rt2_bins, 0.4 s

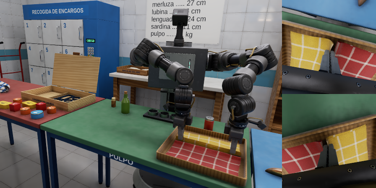R 527 50 37, -13 4 -99, -95 28 13, 2. L 590 266 36, -14 4 -99, 95 -28 -14, 2. Base. Camera 1391 7 466, -95 -17 -26, -19 98 4

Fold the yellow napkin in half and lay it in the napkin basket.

0 133 127 123 128 129 128 208 133 127 123 128 129 128 209 128 128 128
